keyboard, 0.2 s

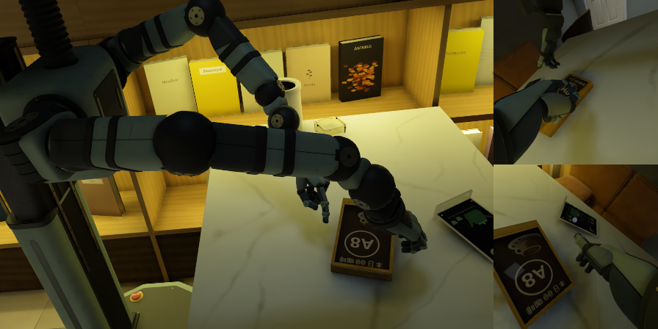R 197 578 593, -24 92 30, 97 24 4, 0, tips 54 80 67, 20 67 88, 4 71 93, -11 66 89. L 60 582 708, -22 93 -30, -78 1 62, 0, tips 28 -66 79, 24 -92 102, 4 -34 54, -9 -31 49. Camera 659, -6 54 84, 99 12 0

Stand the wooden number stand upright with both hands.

R> d6 f14 s1 L> f14 s13 k1 e2
